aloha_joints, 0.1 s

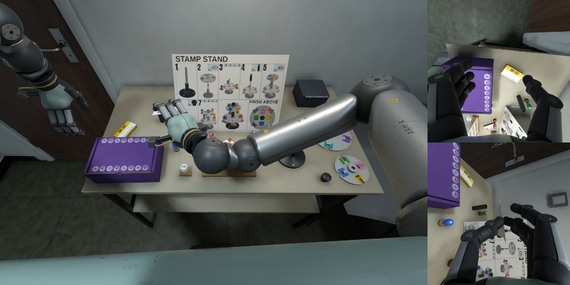R joints 79 23 -116 125 32 -66 80, 516 118 234, 78 54 -32, 37 0 93, 0, tips 0 1 141, 23 29 147, 0 13 143, -23 29 147. L joints 117 51 -131 86 -70 16 -59, 575 420 175, 3 1 -100, 100 -3 3, 90, tips 0 55 146, 23 -53 147, 0 -53 147, -23 -53 147. Torso joints 755. Base. Head -3 56. Camera 127 -2 669, 56 -3 -83, -5 -100 0
[2.037, 0.886, -2.282, 1.497, -1.225, 0.283, -1.034, 0.71, 0.000, 0.055, 0.146, 0.023, -0.053, 0.147, 0.000, -0.053, 0.147, -0.023, -0.053, 0.147, 1.374, 0.398, -2.020, 2.175, 0.558, -1.148, 1.404, 0.00, 0.000, 0.001, 0.141, 0.023, 0.029, 0.147, 0.000, 0.013, 0.143, -0.023, 0.029, 0.147, 0.755, 0.000, 0.000, 0.000, -0.052, 0.977]

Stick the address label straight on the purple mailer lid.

[2.036, 0.887, -2.282, 1.497, -1.224, 0.283, -1.034, 0.72, 0.000, 0.055, 0.146, 0.023, -0.053, 0.147, 0.000, -0.053, 0.147, -0.023, -0.053, 0.147, 1.341, 0.187, -2.043, 2.038, 0.634, -1.218, 1.383, 0.00, 0.000, 0.013, 0.134, 0.023, 0.029, 0.147, 0.000, -0.003, 0.136, -0.023, 0.030, 0.147, 0.755, 0.000, 0.000, 0.000, -0.051, 0.977]
